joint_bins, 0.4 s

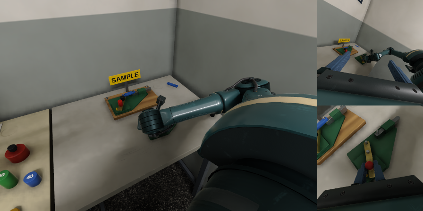R joints 47 66 -73 127 -155 96 111, 409 -358 899, 42 -49 -77, -76 -65 0, 21. L joints 34 44 -22 124 -68 50 -21, 396 58 1182, 13 -99 -7, -96 -15 24, 110. Torso joints 429. Base. Camera 90 -59 1367, 55 -54 -64, -70 -72 0

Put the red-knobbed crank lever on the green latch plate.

128 125 129 126 129 132 131 1 128 128 128 128 128 128 128 255 128 128 128 128
